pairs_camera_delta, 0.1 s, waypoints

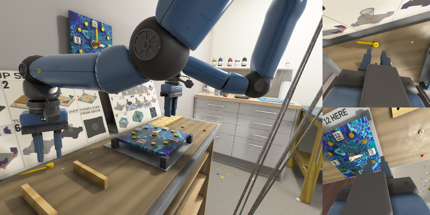R 38 24 648, -6 98 20, 62 -12 78, 25. L -308 129 418, -5 98 20, 82 -8 56, 30. Base. Camera 1136, 5 -98 -21

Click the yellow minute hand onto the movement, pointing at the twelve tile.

R: position x=+54 y=-11 z=+69 rotation rx=+0.1 ry=+3.4 rz=+0.2 | L: position x=-14 y=+13 z=+11 rotation rx=+0.2 ry=-0.3 rz=+0.3 | base forward=+0 left=+0 turn_left=+0.0
